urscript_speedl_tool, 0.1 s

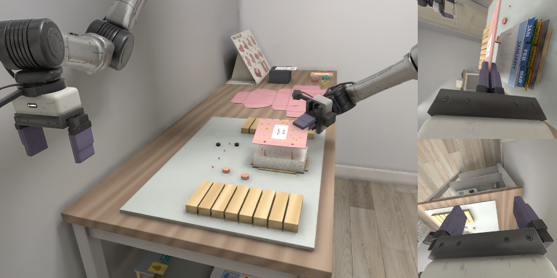R -269 219 492, 0 100 0, -94 0 34, 94. L 241 342 841, -81 23 -54, 10 96 26, 2. Base. Camera 1224, -2 40 92, 100 6 0

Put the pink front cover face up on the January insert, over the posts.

speedl(in_tool([0.000, 0.000, 0.000, 0.00, 0.00, 0.00]), a=5) # right
rq_move(0) # right
speedl(in_tool([-0.010, 0.030, 0.008, 0.00, 0.00, 0.00]), a=5) # left
rq_move(255) # left
set_base([0.000, 0.000, 0.00])
